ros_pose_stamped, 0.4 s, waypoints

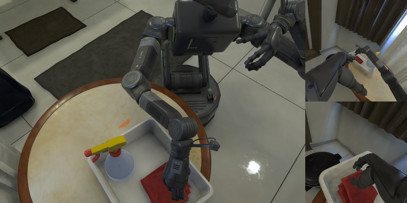R 831 -172 779, 21 18 -96, 90 -43 11, 29, tips 15 25 124, 23 69 126, 6 69 125, -10 40 66, -22 39 59. L 434 62 1019, 2 -85 -53, -100 1 -5, 96, tips 15 12 123, 21 -106 124, 4 -106 125, -13 -107 122, -28 -104 102. Camera 1023 -284 1581, -57 3 -82, 4 100 0
right_pose: {position: {x: 0.8306, y: -0.1719, z: 0.7785}, orientation: {x: -0.834, y: -0.533, z: -0.137, w: 0.019}}
right_gripper: {position: 0.0293}
right_thumb: {thumb_x: 0.0151, thumb_y: 0.0246, thumb_z: 0.1243}
right_index: {index_x: 0.0234, index_y: 0.0691, index_z: 0.1257}
right_middle: {middle_x: 0.0060, middle_y: 0.0688, middle_z: 0.1254}
right_ring: {ring_x: -0.0102, ring_y: 0.0403, ring_z: 0.0662}
right_little: {little_x: -0.0217, little_y: 0.0391, little_z: 0.0592}
left_pose: {position: {x: 0.4337, y: 0.0619, z: 1.0190}, orientation: {x: 0.605, y: -0.630, z: 0.357, w: 0.330}}
left_gripper: {position: 0.0960}
left_thumb: {thumb_x: 0.0150, thumb_y: 0.0119, thumb_z: 0.1231}
left_index: {index_x: 0.0211, index_y: -0.1056, index_z: 0.1242}
left_middle: {middle_x: 0.0040, middle_y: -0.1062, middle_z: 0.1253}
left_ring: {ring_x: -0.0126, ring_y: -0.1069, ring_z: 0.1215}
left_little: {little_x: -0.0282, little_y: -0.1044, little_z: 0.1022}

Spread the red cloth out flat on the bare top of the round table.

right_pose: {position: {x: 0.8367, y: -0.1682, z: 0.7445}, orientation: {x: -0.835, y: -0.532, z: -0.140, w: 0.020}}
right_gripper: {position: 0.0295}
right_thumb: {thumb_x: 0.0150, thumb_y: 0.0242, thumb_z: 0.1244}
right_index: {index_x: 0.0234, index_y: 0.0690, index_z: 0.1257}
right_middle: {middle_x: 0.0060, middle_y: 0.0689, middle_z: 0.1255}
right_ring: {ring_x: -0.0102, ring_y: 0.0404, ring_z: 0.0661}
right_little: {little_x: -0.0214, little_y: 0.0391, little_z: 0.0591}
left_pose: {position: {x: 0.4336, y: 0.0615, z: 1.0191}, orientation: {x: 0.605, y: -0.630, z: 0.357, w: 0.330}}
